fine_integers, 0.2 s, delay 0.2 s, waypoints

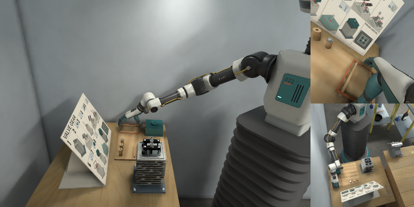R 340 -687 21, 2 -1 -100, 84 -54 2, 96, tips 15 -22 117, 21 115 119, 4 116 120, -12 117 116, -28 113 96. Base. Camera 871 209 698, -56 -71 -43, -80 59 8
33983,-68744,2141,27468,14921,170,9600,1548,-2168,11727,2118,11518,11887,427,11627,12021,-1243,11674,11553,-2795,11331,9573,0,0,0

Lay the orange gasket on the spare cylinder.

34001,-68731,782,27472,14917,125,9600,1539,-2187,11716,2119,11511,11904,429,11623,12027,-1247,11671,11558,-2777,11320,9526,-15,23,1
